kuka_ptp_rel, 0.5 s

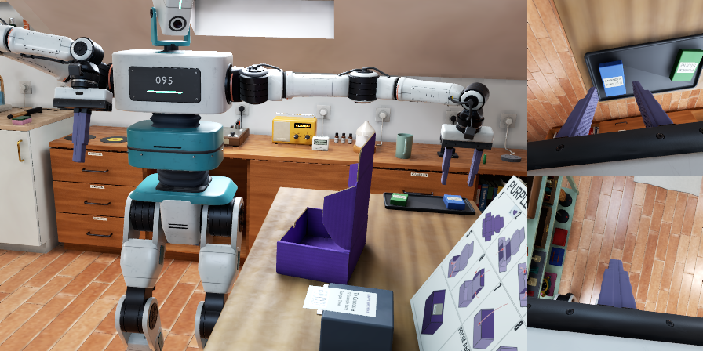R joints 121 42 -103 128 -86 81 -94, 405 -139 1028, 34 0 -94, 0 -100 0, 0. L joints 76 95 -80 32 -101 96 -68, 84 832 929, -28 1 -96, -6 -100 1, 61. Torso joints 352. Base. Camera 1582 434 1350, -96 -10 -28, -11 99 2

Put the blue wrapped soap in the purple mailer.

R: GRIP(0.4)
L: PTP_REL {A1 -0.02, A2 -1.18, A3 0.61, A4 -2.57, A5 -0.93, A6 0.01, A7 -1.02}
